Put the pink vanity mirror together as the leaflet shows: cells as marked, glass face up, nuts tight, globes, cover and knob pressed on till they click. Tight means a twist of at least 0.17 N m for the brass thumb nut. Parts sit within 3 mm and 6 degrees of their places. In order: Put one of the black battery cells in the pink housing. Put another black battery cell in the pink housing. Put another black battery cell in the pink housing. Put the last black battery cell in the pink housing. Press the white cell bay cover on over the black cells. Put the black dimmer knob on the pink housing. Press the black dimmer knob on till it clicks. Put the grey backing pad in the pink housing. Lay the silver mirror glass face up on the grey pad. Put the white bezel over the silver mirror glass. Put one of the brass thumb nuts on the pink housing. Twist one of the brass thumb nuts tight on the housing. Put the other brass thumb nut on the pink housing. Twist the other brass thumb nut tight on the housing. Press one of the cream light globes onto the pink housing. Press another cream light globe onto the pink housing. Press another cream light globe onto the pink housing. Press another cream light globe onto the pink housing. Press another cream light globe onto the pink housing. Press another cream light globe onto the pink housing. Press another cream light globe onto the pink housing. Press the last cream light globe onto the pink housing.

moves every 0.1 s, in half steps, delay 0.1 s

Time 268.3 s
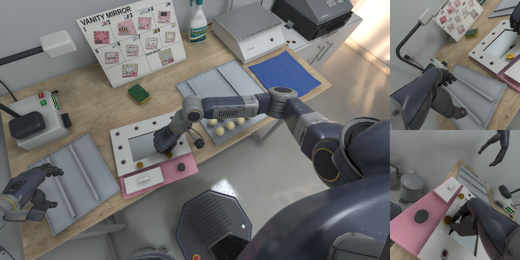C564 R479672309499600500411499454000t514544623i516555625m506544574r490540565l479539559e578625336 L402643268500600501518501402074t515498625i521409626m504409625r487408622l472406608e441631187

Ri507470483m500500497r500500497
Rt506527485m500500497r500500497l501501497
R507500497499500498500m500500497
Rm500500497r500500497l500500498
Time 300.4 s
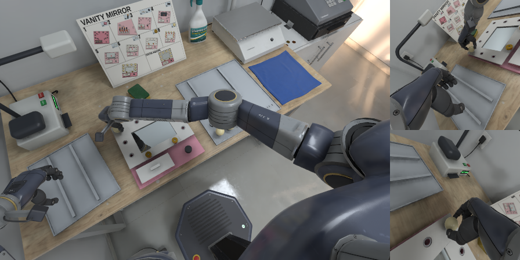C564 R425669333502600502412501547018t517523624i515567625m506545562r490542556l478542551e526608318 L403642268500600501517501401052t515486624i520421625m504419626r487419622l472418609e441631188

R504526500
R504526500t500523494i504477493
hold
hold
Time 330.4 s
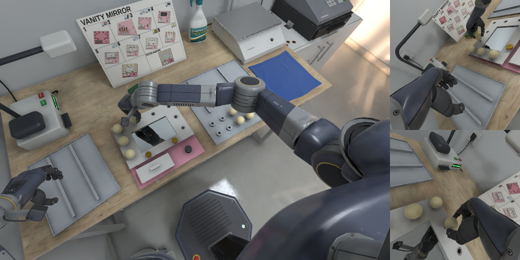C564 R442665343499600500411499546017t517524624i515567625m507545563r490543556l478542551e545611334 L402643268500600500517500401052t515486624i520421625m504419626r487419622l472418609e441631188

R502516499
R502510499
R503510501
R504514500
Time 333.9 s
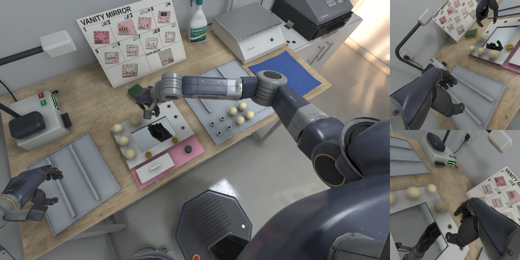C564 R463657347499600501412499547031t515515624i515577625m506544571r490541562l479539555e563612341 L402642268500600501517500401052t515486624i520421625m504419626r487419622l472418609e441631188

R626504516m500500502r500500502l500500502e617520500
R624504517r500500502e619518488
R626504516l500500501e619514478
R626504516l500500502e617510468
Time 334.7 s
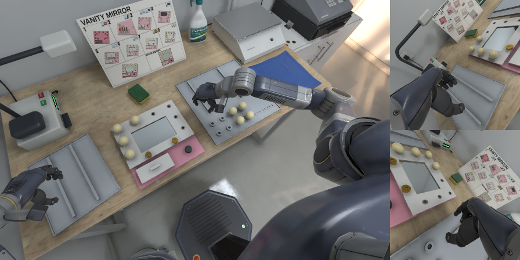C564 R518659354499600501412499548031t515515624i515578625m506544574r490540566l479539560e616618331 L402642268500600500517500401052t515486624i520421625m504419626r487419622l472418609e441631188

R623504517e590488425
R611504516e574486429
R592506513e555488440
R564514507e533496455
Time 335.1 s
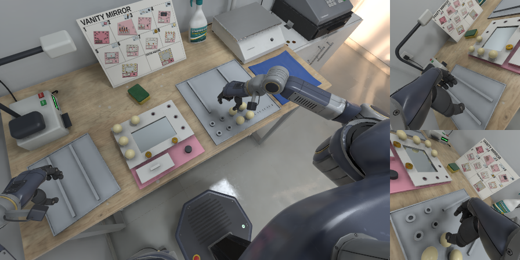C564 R543660358500600501412499548031t515515624i515578625m506544574r490540566l479539560e636616314 L402642268500600500517500401052t515486624i520421625m504419626r487419622l472418609e441631188

R536520504
R516514502
hold
hold
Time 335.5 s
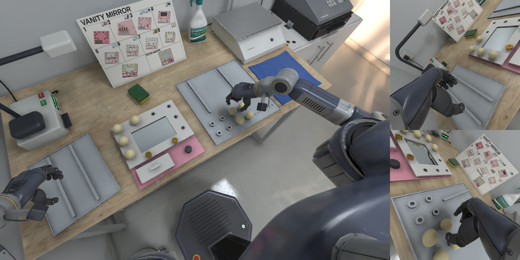C564 R550663359500600501412500548031t515515624i515578625m506544574r490540566l479539560e640616307 L402642269500600500517500401052t515486624i520421625m504419626r487419622l472418609e441631188

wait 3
R499498498
hold
hold
R501500497
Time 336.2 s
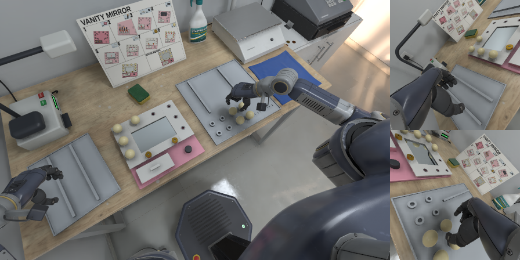C564 R550663359500600501412500548031t515515624i515578625m506544574r490540566l479539560e640616307 L402642269500600500517500401052t515486624i520421625m504419626r487419622l472418609e441631188

hold
R501502497
R501518497
R500536500498502501500
R500538500
R502530499
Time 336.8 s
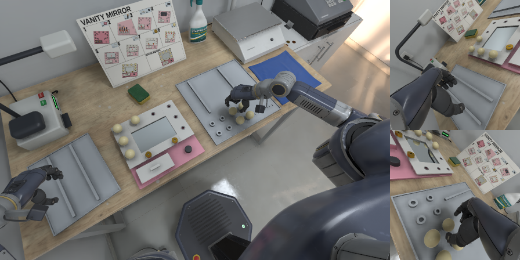C564 R550667359500600500413500549031t515515624i515578625m506544574r490540566l479539560e639618306 L402642268500600500517500401052t515486624i520421625m504419626r487419622l472418609e441631188

R502514499
hold
R501500497
hold
Rt500504500i500496500
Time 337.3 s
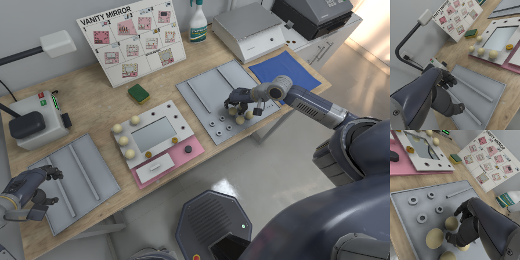C564 R550671359500600500413500549031t515515624i515578625m506544574r490540566l479539560e639620305 L402642268500600500517500401052t515486624i520421625m504419626r487419622l472418609e441631188

Rt500505500i500495500
Rt500505500i500495500
Rt500504500i500495500
Rt500504500i500496500
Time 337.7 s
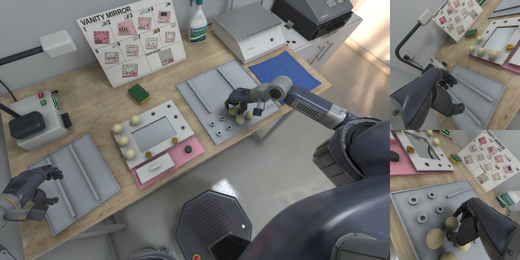C564 R550671359500600500413500549024t515520624i515573625m506544574r490540566l479539560e639620305 L402642269500600500517500401052t515486624i520421625m504419626r487419622l472418609e441631188

Rt500504500i500495500
Rt500504500i500495500
Ri500496499
Rt501512497i502488497m500500498r500500497l500501498
Rt502520494i503480494m500500497l501500497
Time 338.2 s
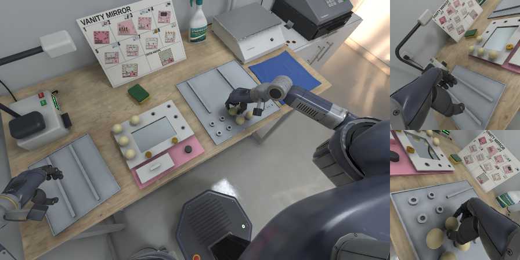C564 R550671359500600500413500549020t515522625i515570626m506544574r490540566l479539560e639620305 L402642268500600500517500401052t515486624i520421625m504419626r487419622l472418609e441631188

Rt502522494i503479494m500500497r500500497l501501497
Rt502522494i503478493m500500497r500500497l501501497
R501496497m500500497r500500497
R497478497m500500497r500500497l500500498
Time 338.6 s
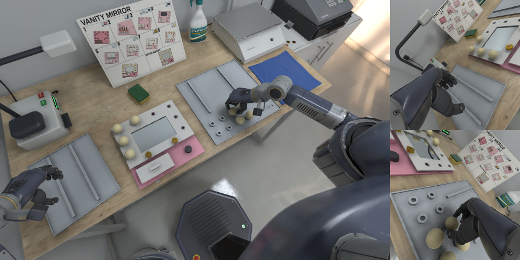C564 R550671359500600500413500549017t515524624i516568625m506544570r490540562l479540556e639620305 L402642268500600500517500401052t515486624i520421625m504419626r487419622l472418609e441631188

R486460497m500500497r500500497l500500498
R448460496e475488550
R411472495t502522494m500500497r500501497l500501498e449496574
R388484491500498500500e427506583
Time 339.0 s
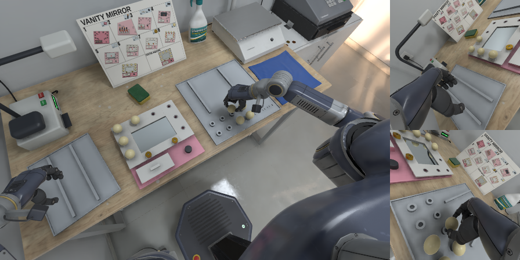C564 R545665358500600500413500549017t515524624i516568625m506544567r490540559l479540553e637618310 L403642268500600500517500401052t515486624i520421625m504419626r487419622l472418609e441631188

R379490491e413510581
R379492491m500501498r499501499l500501499e401506575
R381492490503500501500e396500566
R381492490e392498557
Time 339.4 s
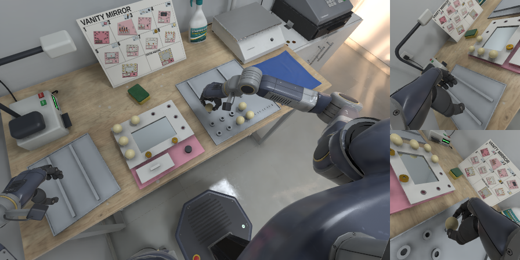C564 R518662357500600499412501548017t515524624i516568625m506544564r490541557l478541552e618619328 L402643269500600500517500401052t515486624i520421625m504419626r487419622l472418609e441631188

R381492492r500501499e387494546
R379494493501498502500e385488536
R381494492e383484526
R386492492e385482516
